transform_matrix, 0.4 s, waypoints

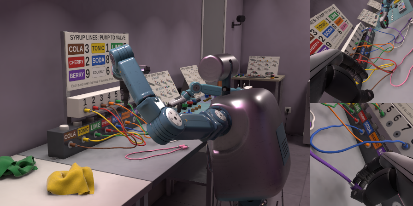R 546 -337 66, 23 2 -97, 72 67 18, 9, tips 15 34 124, 24 58 126, 7 58 125. L 420 369 290, 9 -17 -98, -58 79 -19, 25, tips 15 -27 124, 24 -67 126, 6 -67 125. Base. Camera -290 1508 520, 45 -88 -18, -89 -46 0
right matrix: -0.658 0.718 0.226 0.546 0.739 0.673 0.016 -0.337 -0.141 0.178 -0.974 0.066; gripper: 0.009; thumb: 0.015 0.034 0.124; index: 0.024 0.058 0.126; middle: 0.007 0.058 0.125
left matrix: -0.811 -0.577 0.093 0.420 -0.584 0.793 -0.173 0.369 0.026 -0.195 -0.980 0.290; gripper: 0.025; thumb: 0.015 -0.027 0.124; index: 0.024 -0.067 0.126; middle: 0.006 -0.067 0.125
base: 0.000 0.000 0.000

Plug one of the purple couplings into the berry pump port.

right matrix: -0.660 0.718 0.221 0.549 0.739 0.674 0.016 -0.337 -0.137 0.174 -0.975 0.062; gripper: 0.000; thumb: 0.018 0.061 0.113; index: 0.021 0.044 0.120; middle: 0.006 0.045 0.118
left matrix: -0.804 -0.587 0.090 0.423 -0.593 0.786 -0.173 0.370 0.031 -0.193 -0.981 0.287; thumb: 0.015 -0.026 0.125; middle: 0.006 -0.067 0.126
base: 0.056 -0.001 0.008
